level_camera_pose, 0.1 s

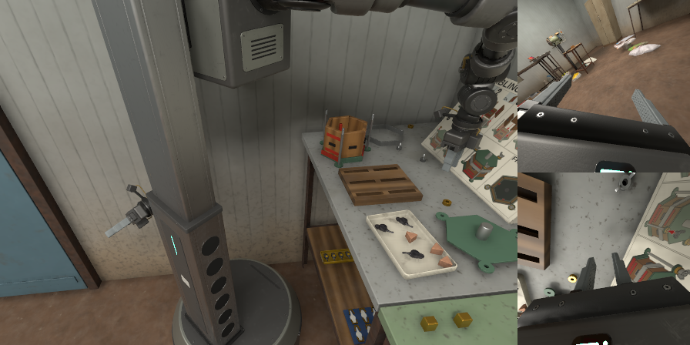R 554 511 738, 0 100 0, 82 0 57, 30. L -510 675 662, -69 14 -71, -49 63 60, 110. Base. Camera 1422, -3 57 82, 100 5 0
R638628434500600500582500557030 L372669415431514429451563560110 B500500500

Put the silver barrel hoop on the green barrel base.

L372669416 B500500504
